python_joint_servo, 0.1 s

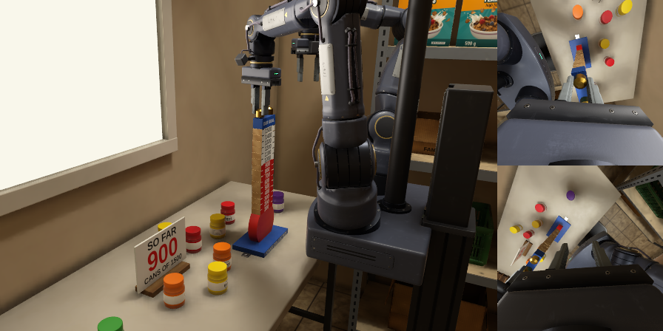R joints -25 -7 2 95 -18 100 72, 302 -199 511, 0 0 -100, -72 -70 0, 46. L joints -68 21 -35 93 -5 81 108, 361 30 433, 0 0 -100, 96 -29 0, 25. Torso joints 577. Base. Camera -143 1066 626, 44 -85 -30, -89 -47 1
right.servo_j([-0.445, -0.117, 0.042, 1.663, -0.310, 1.754, 1.254])
right.gripper.move(0.046)
left.servo_j([-1.180, 0.360, -0.606, 1.618, -0.090, 1.419, 1.886])
left.gripper.move(0.025)
torso.move(0.577)
base.move(0.000, 0.000, 0.000)

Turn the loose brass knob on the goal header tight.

left.servo_j([-1.101, 0.344, -0.500, 1.619, -0.125, 1.422, 1.413])
left.gripper.move(0.015)
